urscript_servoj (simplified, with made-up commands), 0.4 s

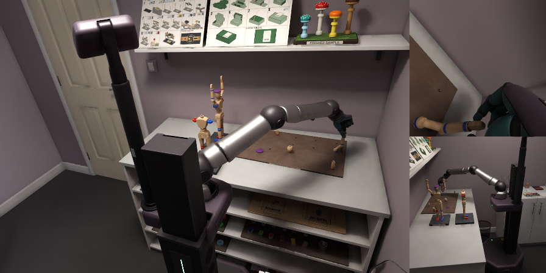R joints 43 70 12 32 -7 32 -39, 693 -516 124, 1 -41 -91, 99 -13 7, 9, tips 14 31 124, 15 65 125, 7 44 67, -10 41 61, -22 40 54. Torso joints 644. Base. Camera -644 -399 859, 77 39 -50, 39 -91 -10
servoj([0.7533, 1.2182, 0.2086, 0.5571, -0.1252, 0.5657, -0.6862])
rq_move(232)
set_thumb([0.014, 0.031, 0.124])
set_index([0.015, 0.065, 0.125])
set_middle([0.007, 0.044, 0.067])
set_ring([-0.010, 0.041, 0.061])
set_little([-0.022, 0.040, 0.054])
set_torso([0.644])
set_base([0.000, 0.000, 0.0000])

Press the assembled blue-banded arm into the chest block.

servoj([0.7032, 1.1676, 0.1370, 0.6509, -0.1641, 0.5007, -0.6186])
rq_move(236)
set_thumb([0.014, 0.030, 0.124])
set_index([0.015, 0.063, 0.125])
set_middle([0.006, 0.043, 0.073])
set_ring([-0.010, 0.041, 0.063])
set_little([-0.022, 0.039, 0.058])
set_base([0.000, 0.000, 0.0001])
